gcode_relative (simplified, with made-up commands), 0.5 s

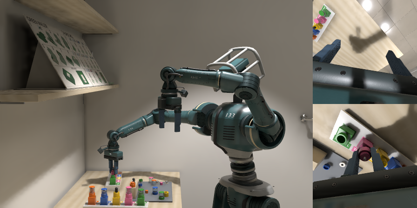R 452 -561 945, -1 -1 -100, 38 -93 1, 28. L 488 130 1289, 0 0 -100, 0 100 0, 110. Base. Camera 1217 1366 1485, -48 -88 -7, -88 48 0

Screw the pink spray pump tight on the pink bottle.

T1 G91 G1 X-0.1 Y-0.5 Z-0.2 A-0.4 B-0.6 C-56.9 S23.3
